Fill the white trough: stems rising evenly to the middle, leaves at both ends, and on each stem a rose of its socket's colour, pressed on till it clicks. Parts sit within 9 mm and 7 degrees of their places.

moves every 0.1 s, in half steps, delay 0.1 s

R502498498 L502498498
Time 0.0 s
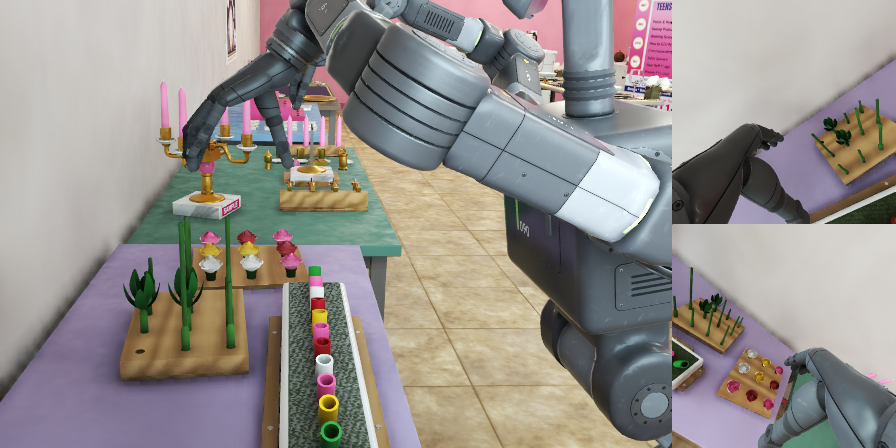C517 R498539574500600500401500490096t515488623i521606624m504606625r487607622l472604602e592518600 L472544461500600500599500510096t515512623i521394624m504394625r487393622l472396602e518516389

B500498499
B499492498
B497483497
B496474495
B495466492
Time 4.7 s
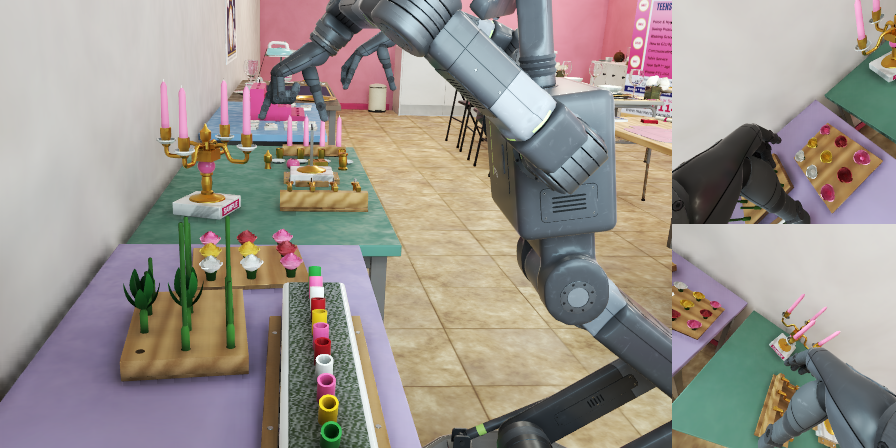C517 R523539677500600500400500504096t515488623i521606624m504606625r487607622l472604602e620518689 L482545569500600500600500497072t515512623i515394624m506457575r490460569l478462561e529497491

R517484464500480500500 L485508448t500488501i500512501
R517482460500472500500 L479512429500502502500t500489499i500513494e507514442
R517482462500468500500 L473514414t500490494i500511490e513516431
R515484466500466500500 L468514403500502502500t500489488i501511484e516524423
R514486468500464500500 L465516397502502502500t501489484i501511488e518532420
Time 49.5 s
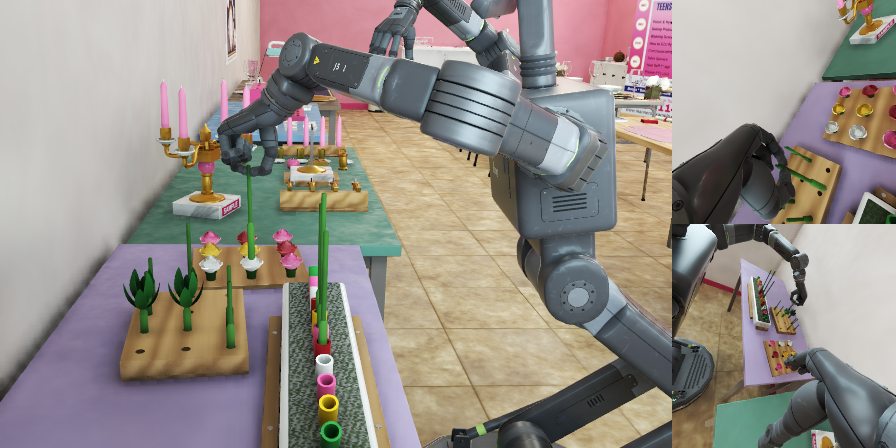C517 R538527646500600500447500415096t515488623i521606624m504606625r487607622l472604602e607520693 L469562515493600496589505455000t518465606i519447607m507457565r490459558l479460553e542524444

L586464445487532494500e560506459
L586482443487530494500e564514458
L578504446489524494500
L563524452493518495500
L539542465494512497500
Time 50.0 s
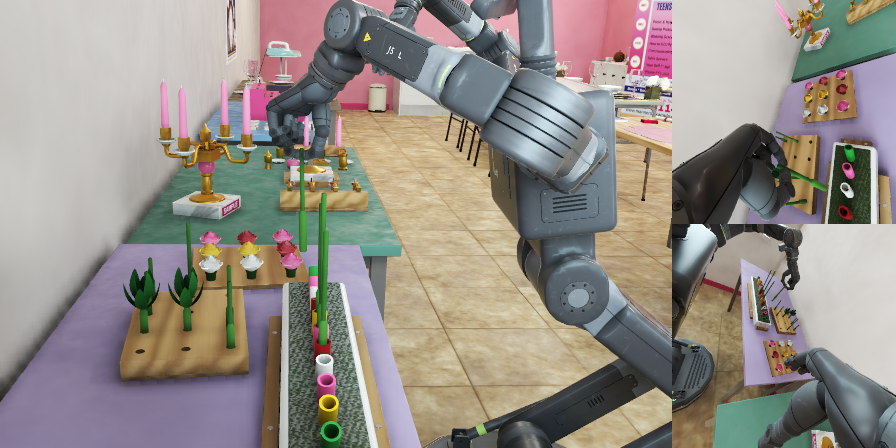C517 R538527646500600500447500415096t515488623i521606624m504606625r487607622l472604602e607520693 L492555500494599486572494431000t518465606i519447607m507456565r490458558l478459552e561530432

L519552476496508498500
L506550487
L501538492
L501520496
hold
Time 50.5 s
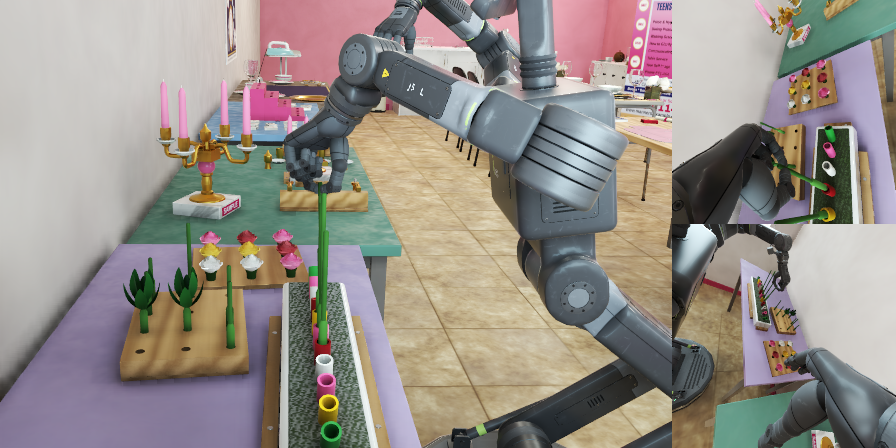C517 R538527645500600500447500415096t515488623i521606624m504606625r487607622l472604602e607520693 L496566495495599484569492428000t518465606i519447607m507456565r490458558l478459552e565535429

hold
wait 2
L498500500
hold
hold
L500500500
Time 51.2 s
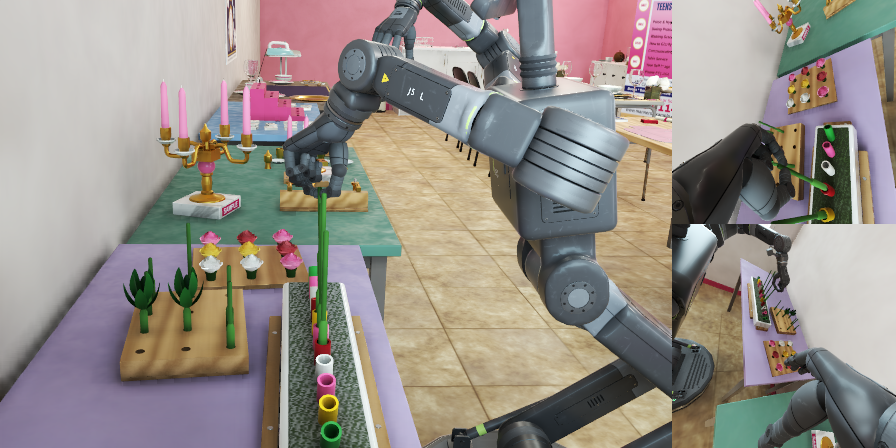C517 R538527645500600500447500415096t515488623i521606624m504606625r487607622l472604602e607520693 L496567495495599484569492428000t518465606i519447607m507456565r490458558l478459552e565535429

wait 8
L496500498
L494500497
L494500497
L496502498
L498504498
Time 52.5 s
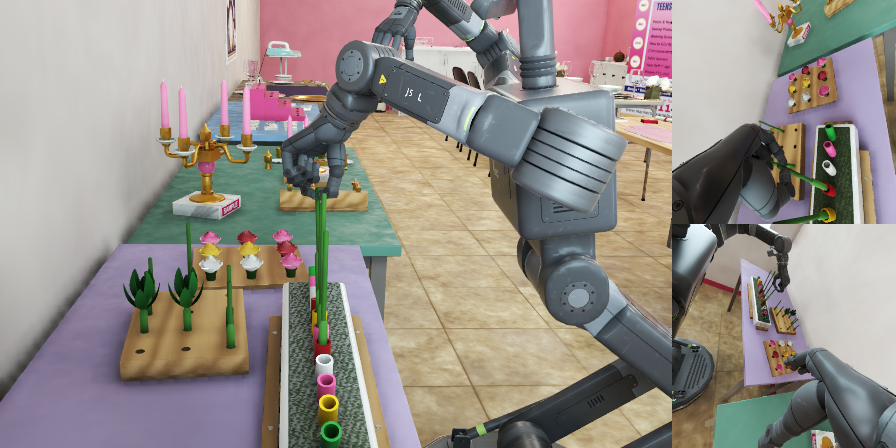C517 R538527645500600500447500415096t515488623i521606624m504606625r487607622l472604602e607520693 L495567494495599484569492428000t518465606i519447607m507456565r490458558l478459552e565535429

L500504498
L500504498
L500504498
L500504500
L500506500
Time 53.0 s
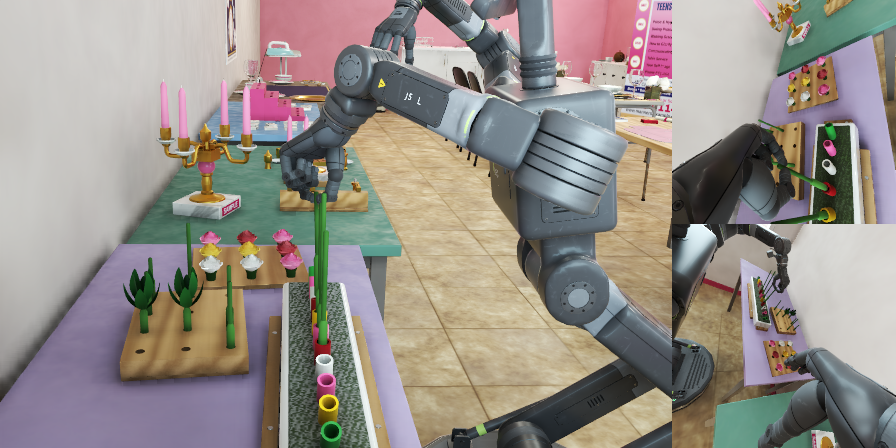C517 R538527645500600500447500415096t515488623i521606624m504606625r487607622l472604602e607520693 L495569494495599484569492428000t518465606i519447607m507456565r490458558l478459552e565536429

L500508498
L501510496
L502510496500500502500
L504510499
L504510499499500504500
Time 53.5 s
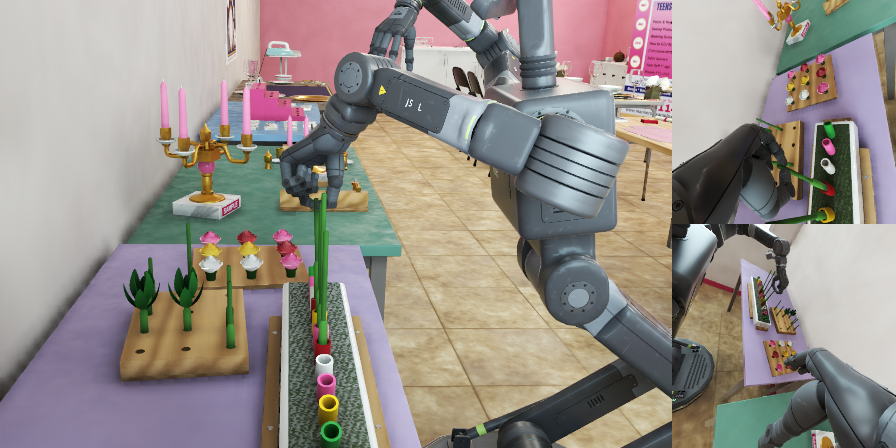C517 R538527645500600500447500415096t515488623i521606624m504606625r487607622l472604602e607520693 L495571493494599484569492428000t518465606i519447607m507456565r490458558l478459552e566537428

L504510499
L504508499500502502500
L504508499
L502510496500500502500
L501510496
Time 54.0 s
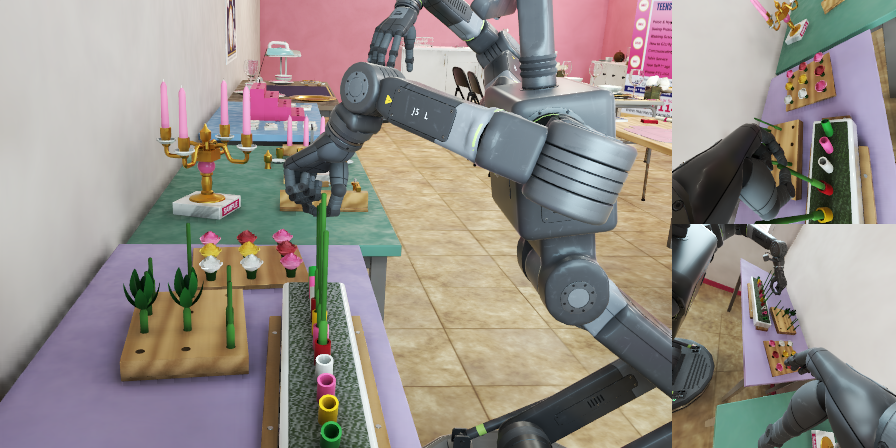C517 R538527645500600500447500415096t515488623i521606624m504606625r487607622l472604602e607520693 L496574493492598484568493427000t518465606i519447607m507456565r490458558l478459552e568539428

L500510498
L500508498
hold
hold
hold
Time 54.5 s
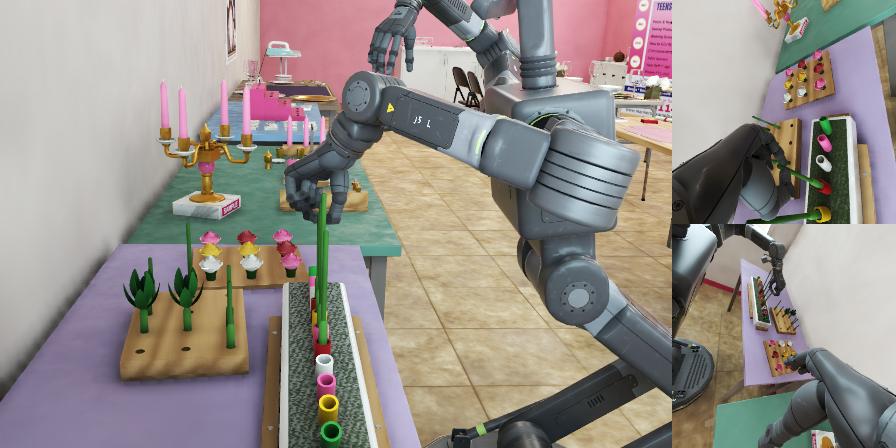C517 R538527645500600500447500415096t515488623i521606624m504606625r487607622l472604602e607520693 L496576493491598484569494428000t518465606i519447607m507456565r490458558l478459552e569540427

Lt500498500i500502499
Lt500499500i500501500
L500498500t500501500i500499500
Lt500502500i500498500
Lt500503500i500498499
Lt500503500i500497500
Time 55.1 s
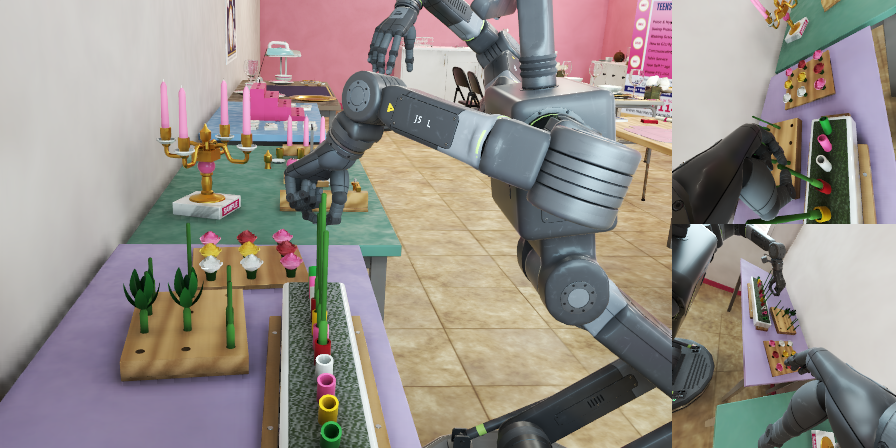C517 R538527645500600500447500415096t515488623i521606624m504606625r487607622l472604602e607520693 L496576493491598484569494428001t518467606i519445608m507456565r490458558l478459552e569540427

Lt500507500i499490500m500501503r500500502l500500502
Lt499509501i498487500m500500506r500501504
Lt499506501m500500506l501502503
Lt500501500m499500506l501501503
Lr500500502
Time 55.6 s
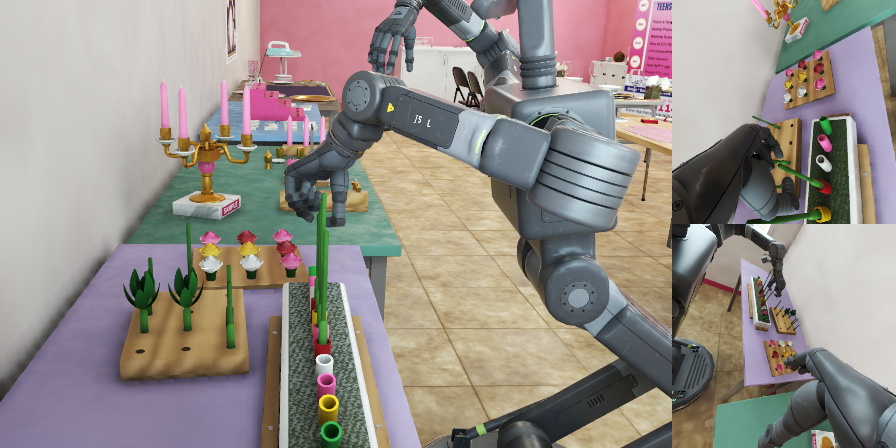C517 R538527645500600500447500415096t515488623i521606624m504606625r487607622l472604602e607520693 L496576493491598484569494428017t517476607i517432607m507456571r490459561l478460555e569540427

Lr500500502l500500502
Lm500500501r500500502
L500498500r500500502l500500502
Lr500500502
Ll501500501
L500490502r500501501l501501501
L499472506
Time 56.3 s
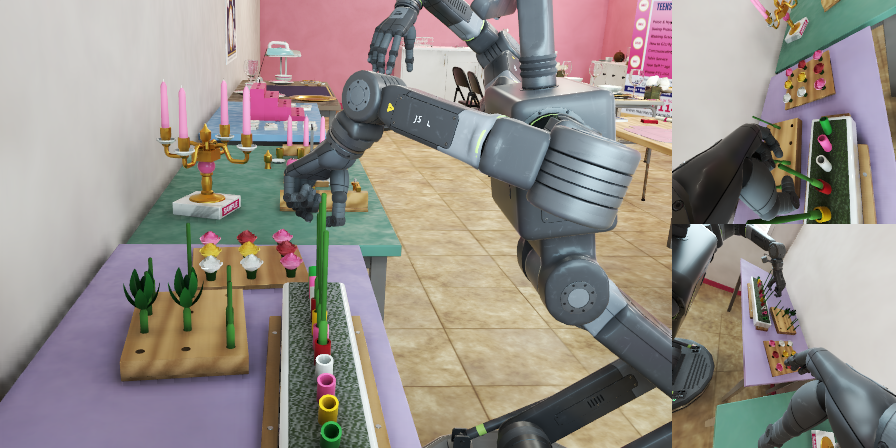C517 R538527645500600500447500415096t515488623i521606624m504606625r487607622l472604602e607520693 L496576493491598484569494428016t517475607i517431607m506457574r490459565l478460559e569540427

L494460511500498500500e487480506
L484460516502494500500e478472511
L463466523504488501500
L439476532506482501500
L422488538508476503500
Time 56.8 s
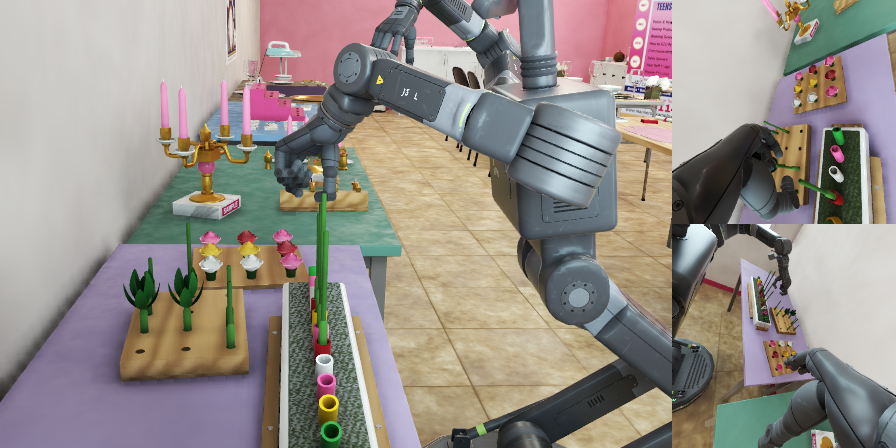C517 R538527645500600500447500415096t515488623i521606624m504606625r487607622l472604602e607520693 L490567497492599485573496432016t517475607i517431607m506457574r490460566l479461560e564534430

L412498541510470503500
L412504541512466504500e438476540
L414510539511466506500e438480546
L416512538511466506500e439486549
L415518535511464506500e441490551
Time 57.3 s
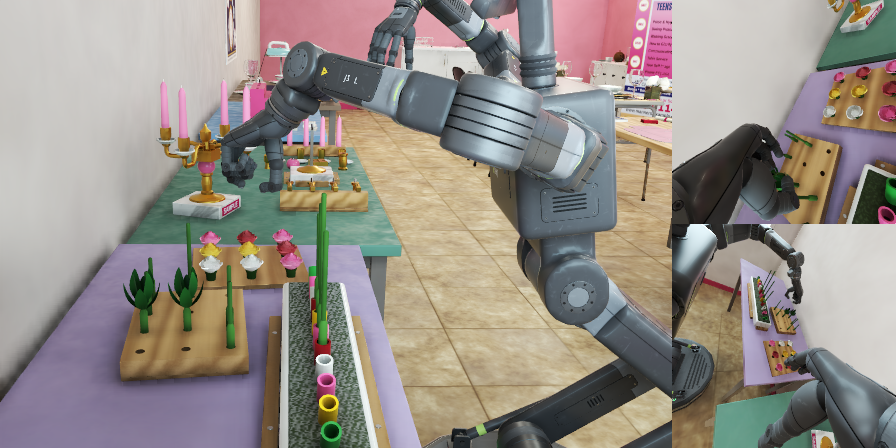C517 R538527646500600500447500415096t515488623i521606624m504606625r487607622l472604602e607520693 L467568508493599492589503455016t517475607i517431607m506457574r490460566l479461560e546527441

L413522535511466506500
L413530537511468506500
L421536534511470506500
L436542526507476505500
L458542517506484503500
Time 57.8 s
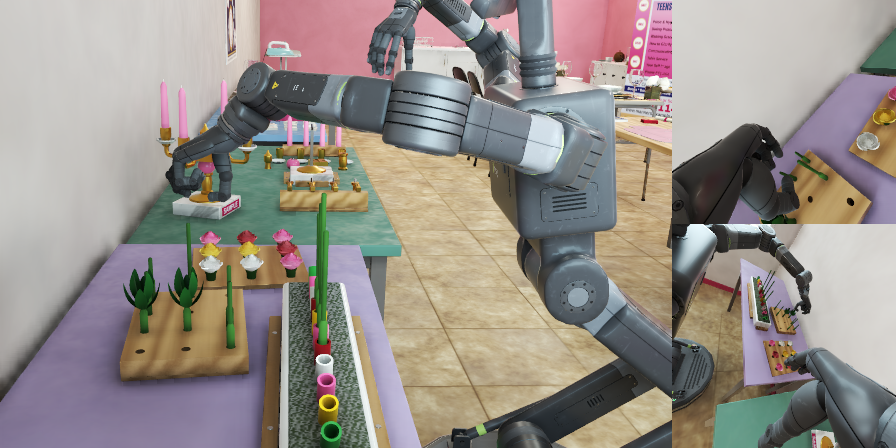C517 R538527646500600500447500415096t515488623i521606624m504606625r487607622l472604602e607520693 L445576518491600500598509484016t517475607i517431607m506457574r490460566l479461560e530528455

L479538507504492502500e484512518
L494528499
L502512498
hold
hold
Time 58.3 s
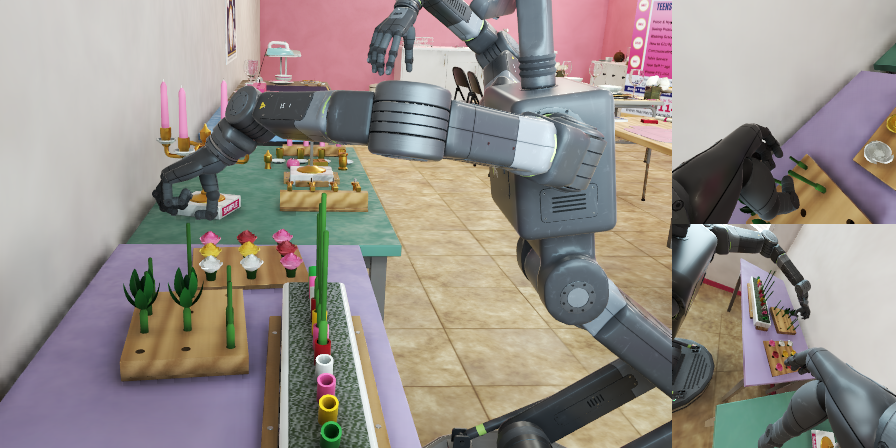C517 R538527646500600500447500415096t515488623i521606624m504606625r487607622l472604602e607520693 L441583520490599501599510489016t517475607i517431607m506457574r490460566l479461560e525531460

hold
hold
hold
L502496496
hold
hold
hold
L502498498
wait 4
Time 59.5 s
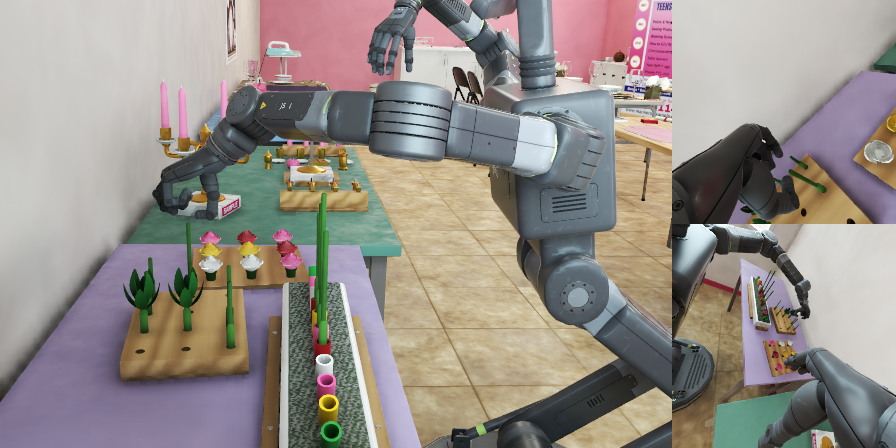C517 R538527646500600500447500415096t515488623i521606624m504606625r487607622l472604602e607520693 L441583520490599501599510489016t517475607i517431607m506457574r490460566l479461560e526531460

L502514498500498500500t500495500i500504500
L502530498i500505500
L502534498
L502524498500500500500t500498500i501505500
L502512498i501505500
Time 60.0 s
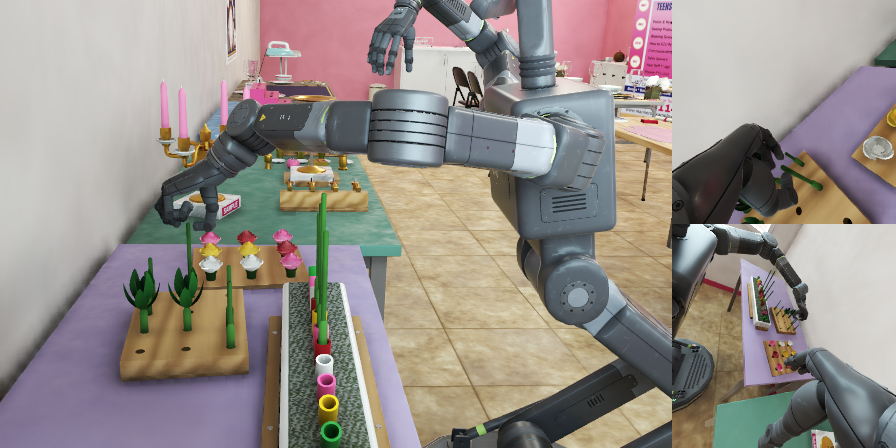C517 R538527646500600500447500415096t515488623i521606624m504606625r487607622l472604602e607520693 L441589520490599501599510490009t517470607i518436608m506457574r490460566l479461560e525533460

L502502498t500498500i500505500
Lt500497500i500505500
Lt500497500i500505500
Lt500497500i501505500
Lt500497500i501505500
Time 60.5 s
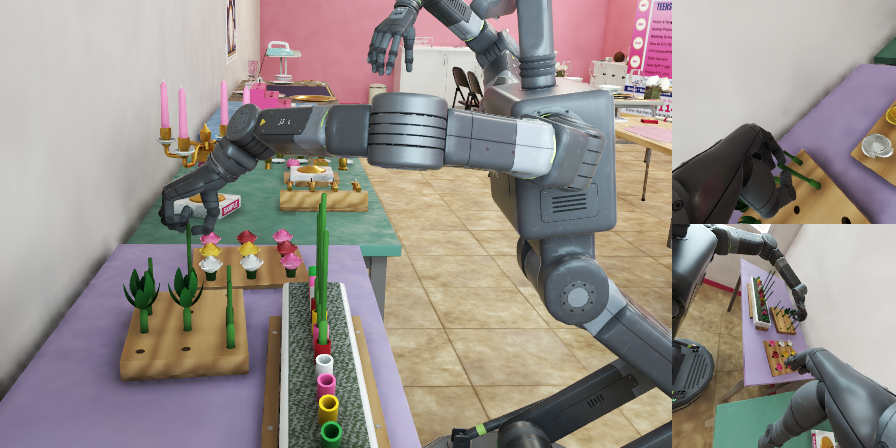C517 R538527646500600500447500415096t515488623i521606624m504606625r487607622l472604602e607520693 L441590520490600501599510490002t517467607i518443608m506457574r490460566l479461560e525534460

Lt500497500i500505500
Lt500501499i500501499
Lt501499498i501502498m500500499r500500499l500500499
L502494498t501497497i501503497m500500497r500500497l501500497
L502478498t500496498
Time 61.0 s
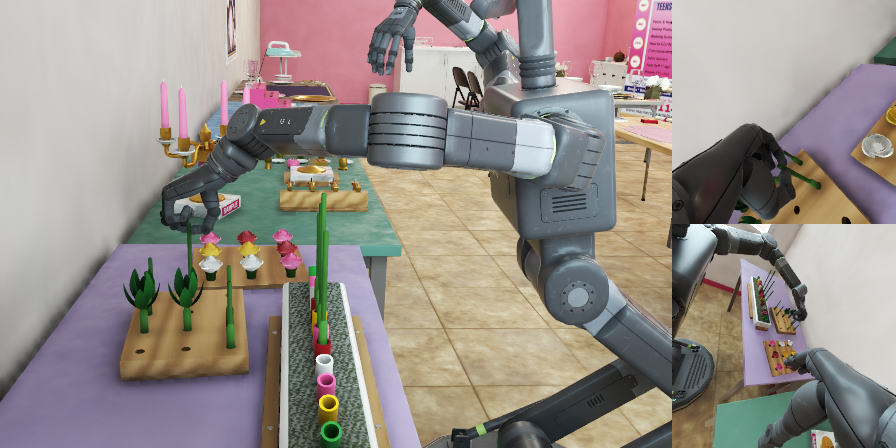C517 R538527646500600500447500415096t515488623i521606624m504606625r487607622l472604602e607520693 L441590520490600501599510490000t518465606i519447607m506457573r490460565l479461558e525534460

L502458498i500503499m500500497r500500497l501500497
L503436494m500500497r500500497
L506422487502500500500i500504499m500500497l500500498e515466492
L513414465504500499500t501496499m500500497r500500497l500500498e527464477
L522414442504500499500e535474462
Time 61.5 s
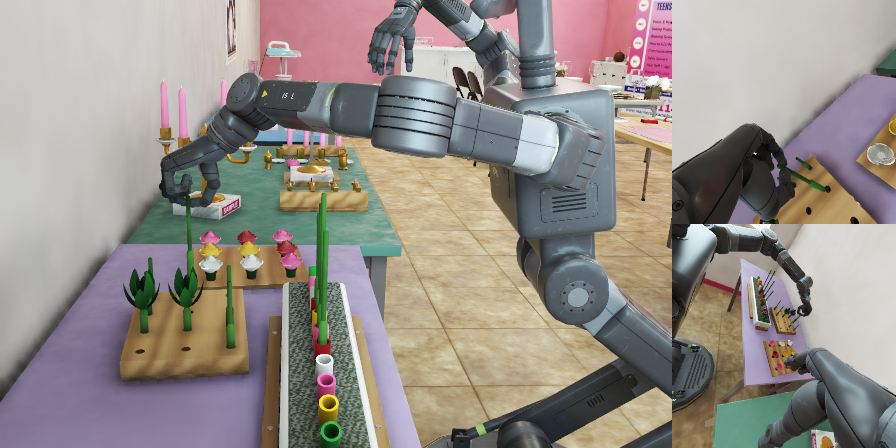C517 R538527646500600500447500415096t515488623i521606624m504606625r487607622l472604602e607520693 L441576518490599502599510490000t517465606i519447608m506456568r490460561l479461555e527529459

L530424423504500501500m500500497r500499498l500499498e549488448
L536436412506500501500e558492441
L543446405506500499500
L547450403506500501500i501504498m500499499r500498499l500499499
L551464404508500501500
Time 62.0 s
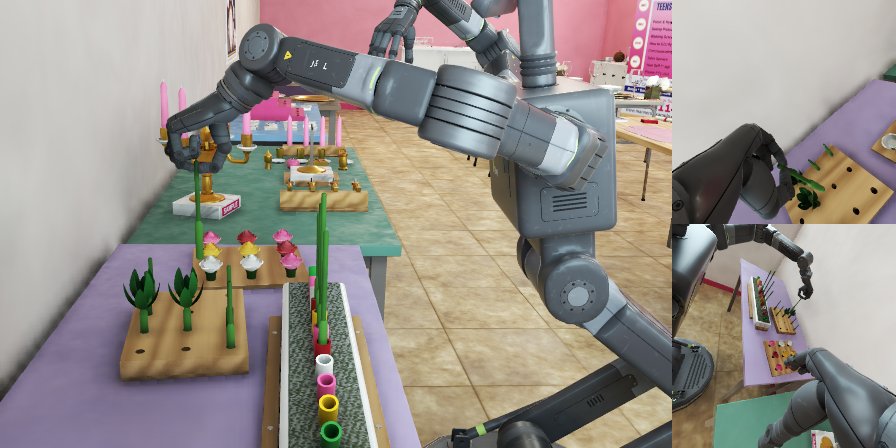C517 R538527646500600500447500415096t515488623i521606624m504606625r487607622l472604602e607520693 L450558496490599506599511490000t518465606i519447608m506456565r490459558l478460553e540525446

L551468402508500499500
L555474402508500499500
L559478401506500499500
L561484403506500501500
L563488405508502501500
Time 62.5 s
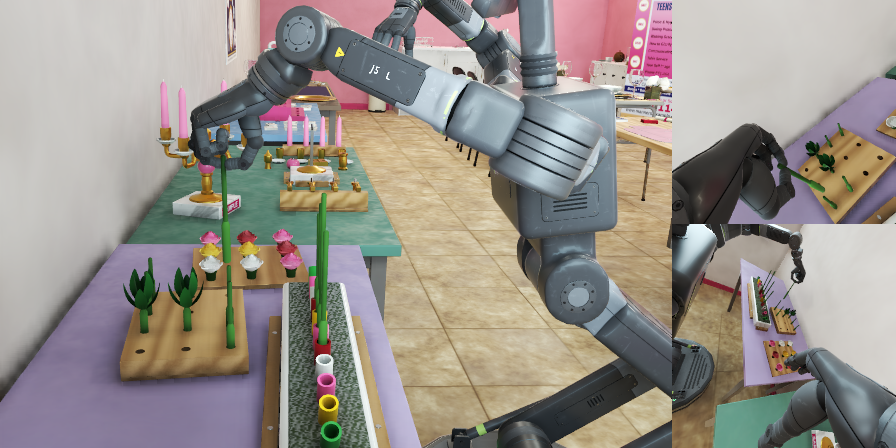C517 R538527645500600500447500415096t515488623i521606624m504606625r487607622l472604602e607520693 L467551468489598514599512491000t518465606i519447608m506456564r490458557l478459552e563534430

L564494408508500499500
L566496408506500499500
L570502410506500501500
L572510412506500501500
L573516417506500499500
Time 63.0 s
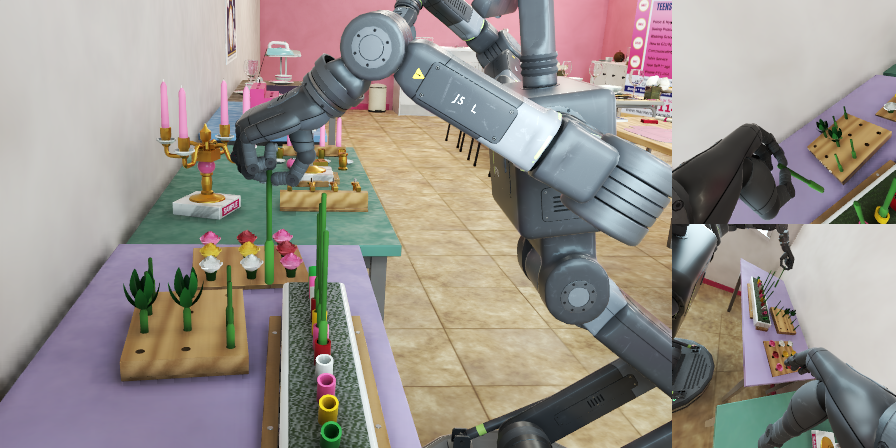C517 R538527645500600500447500415096t515488623i521606624m504606625r487607622l472604602e607520693 L483550446488597520599514492000t518465606i519447608m506456564r490458557l478459552e579542425

L573522423504500499500e561540496
L563528438504500499500e555540499
Re500502500 L550534454e544538502
L529538480
L512542498500500500500
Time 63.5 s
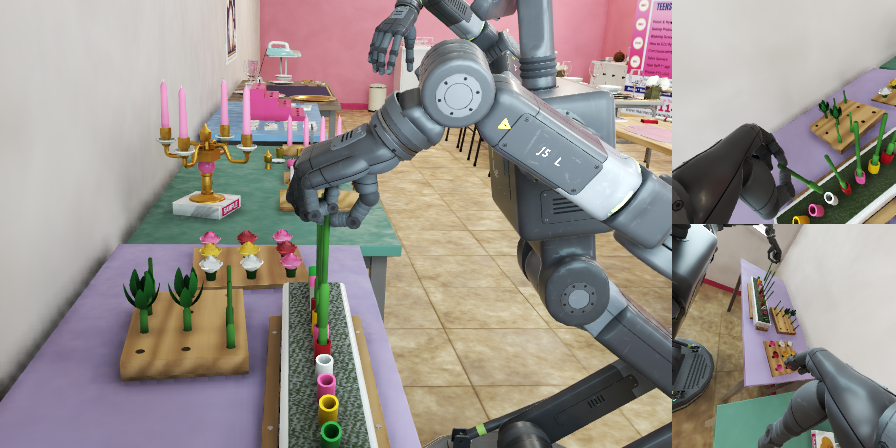C517 R538526645500600500447500415096t515488623i521606624m504606625r487607622l472604602e607520693 L500559429488596524599514492000t518465606i519447608m506456564r490458557l478459552e596554424

L503544506
L499536508
L497520506
L499506504
hold
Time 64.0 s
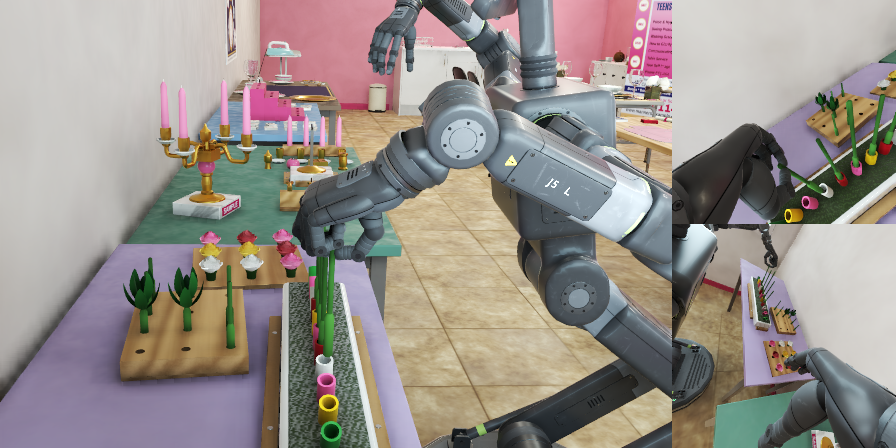C517 R538527645500600500447500415096t515488623i521606624m504606625r487607622l472604602e607520693 L501567430489596524599514492000t518465606i519447608m506455564r490458557l478459552e600556424

hold
L498498500
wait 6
L498498502
L495500505
L495502507
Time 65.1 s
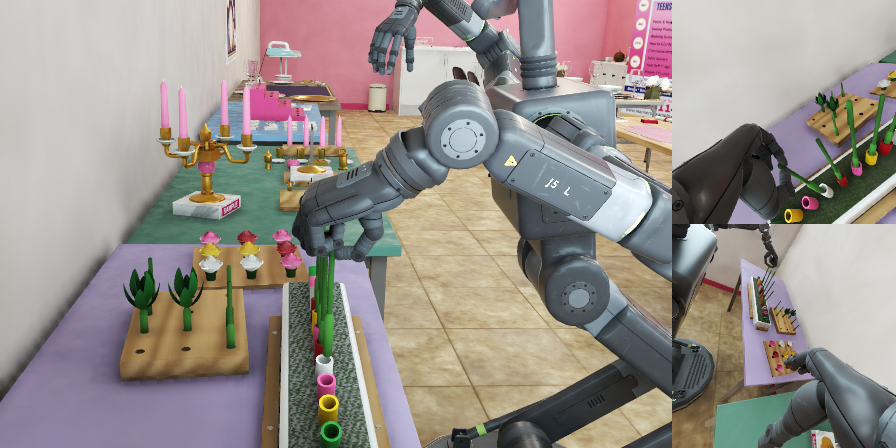C517 R538527645500600500447500415096t515488623i521606624m504606625r487607622l472604602e607520693 L501567431488596524599514492000t518465606i519447608m506456564r490458557l478459552e600556424

L495502505
L498502504
L498502504
L499504504
L500504502
